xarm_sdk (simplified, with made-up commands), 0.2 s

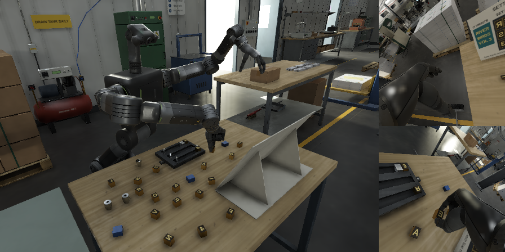R 485 -78 87, 0 -1 -100, -11 99 -1, 11, tips 15 29 124, 15 65 125, 6 45 63, -10 41 57, -22 41 52. L 540 339 356, 0 0 -100, -100 1 0, 96, tips 15 12 123, 21 -106 124, 4 -106 125, -13 -107 122, -28 -104 102. Base. Camera 823 -905 612, -43 79 -42, 88 46 -4
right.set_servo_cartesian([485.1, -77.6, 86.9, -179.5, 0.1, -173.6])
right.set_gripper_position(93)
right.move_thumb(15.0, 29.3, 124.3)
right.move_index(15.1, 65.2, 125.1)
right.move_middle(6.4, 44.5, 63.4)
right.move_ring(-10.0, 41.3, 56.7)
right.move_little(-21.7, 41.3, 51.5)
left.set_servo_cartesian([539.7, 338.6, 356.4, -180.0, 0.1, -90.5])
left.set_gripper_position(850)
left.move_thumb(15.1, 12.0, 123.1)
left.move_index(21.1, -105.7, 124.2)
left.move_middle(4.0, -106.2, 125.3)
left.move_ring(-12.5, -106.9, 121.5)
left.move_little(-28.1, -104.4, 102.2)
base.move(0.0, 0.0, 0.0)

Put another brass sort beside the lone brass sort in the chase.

right.set_servo_cartesian([468.0, -72.5, 87.9, -179.4, 0.0, -193.1])
right.set_gripper_position(0)
right.move_thumb(16.2, 41.5, 120.4)
right.move_index(17.2, 52.6, 121.7)
right.move_middle(6.4, 44.7, 63.0)
right.move_ring(-10.0, 43.3, 55.7)
right.move_little(-21.4, 41.4, 51.3)
left.set_servo_cartesian([539.5, 338.6, 356.7, -179.9, 0.1, -90.5])
base.move(-0.2, 0.1, 0.0)
